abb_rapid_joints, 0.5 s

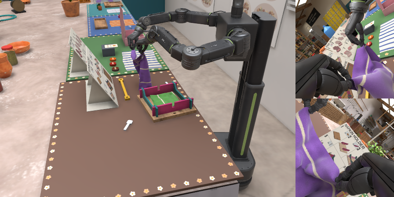R joints 91 36 -91 68 105 -43 -22, 682 -131 245, 15 13 -98, 66 72 19, 0, tips 15 33 105, 22 40 105, 5 39 105, -9 36 47, -18 35 43. L joints 83 35 -74 96 64 -57 28, 606 37 282, 17 -13 -98, -79 58 -21, 0, tips 16 -40 103, 20 -51 105, 5 -39 105, -8 -36 47, -18 -35 43. Torso joints 740. Base. Camera 494 1516 851, 5 -85 -52, -100 -4 -2
T_ROB_R: MoveAbsJ [90.6,35.7,-91.4,68.5,105.5,-42.6,-21.6], vmax, fine, tool0;
T_ROB_R: g_MoveTo 0.0;
T_ROB_R: Set_thumb [14.8,33.4,105.3];
T_ROB_R: Set_index [22.1,40.0,104.8];
T_ROB_R: Set_middle [5.5,38.9,105.1];
T_ROB_R: Set_ring [-8.5,36.1,47.1];
T_ROB_R: Set_little [-18.3,35.1,42.7];
T_ROB_L: MoveAbsJ [82.8,34.5,-74.5,96.3,63.9,-57.0,28.2], vmax, fine, tool0;
T_ROB_L: g_MoveTo 0.0;
T_ROB_L: Set_thumb [15.8,-39.5,103.1];
T_ROB_L: Set_index [19.9,-50.8,104.5];
T_ROB_L: Set_middle [4.8,-39.0,105.1];
T_ROB_L: Set_ring [-8.5,-35.8,46.7];
T_ROB_L: Set_little [-18.3,-34.7,42.8];
Set_torso [739.6];
Set_base [0.0,0.0,0.0];

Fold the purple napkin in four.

T_ROB_R: MoveAbsJ [96.8,38.8,-91.2,63.3,104.3,-39.7,-13.4], vmax, fine, tool0;
T_ROB_R: Set_thumb [15.1,59.3,93.1];
T_ROB_R: Set_index [15.8,29.0,99.5];
T_ROB_R: Set_middle [3.4,28.3,98.3];
T_ROB_R: Set_ring [-8.6,36.3,47.0];
T_ROB_R: Set_little [-17.9,34.7,42.9];
T_ROB_L: MoveAbsJ [84.9,28.8,-71.3,82.0,68.0,-51.0,17.6], vmax, fine, tool0;
T_ROB_L: Set_thumb [15.3,-58.0,93.5];
T_ROB_L: Set_index [18.6,-42.9,101.5];
T_ROB_L: Set_middle [3.9,-29.1,99.0];
T_ROB_L: Set_ring [-8.9,-35.3,47.0];
T_ROB_L: Set_little [-17.7,-34.0,43.7];
Set_base [0.0,-0.1,0.0];
